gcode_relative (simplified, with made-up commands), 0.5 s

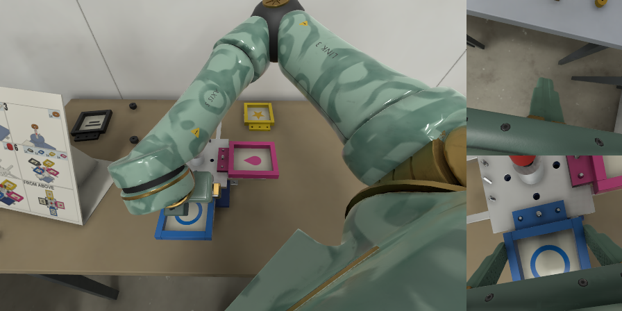R 375 -142 108, 31 -28 -91, -69 -73 -1, 103. L 358 518 170, 30 30 -90, 71 -71 0, 0. Base. Head -43 49. Camera 147 -53 493, 48 -45 -76, -68 -73 0

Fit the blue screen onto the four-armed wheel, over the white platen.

T1 G91 G1 X-0.3 Y-0.5 Z-1.5 A0.1 B0.1 C0.0 S110.0
T2 G91 G1 X0.0 Y0.0 Z0.0 A0.0 B0.0 C0.0 S0.4
